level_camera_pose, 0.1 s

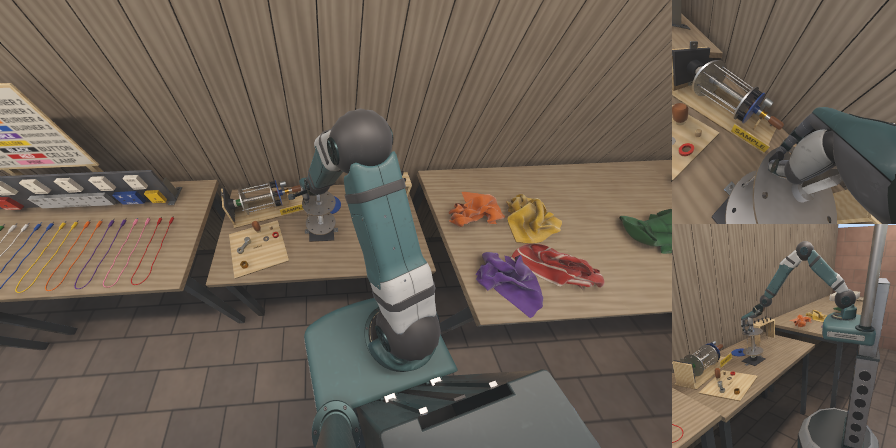R -126 691 613, -14 99 0, -26 -4 97, 3, tips 16 33 124, 16 58 126, 6 45 63. Camera 926, 0 82 58, 100 0 0
R469673403486599500474496597003t500500500i500500500m500500500

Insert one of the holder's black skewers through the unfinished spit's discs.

R469673403486599500474496597008t500496500i500504500
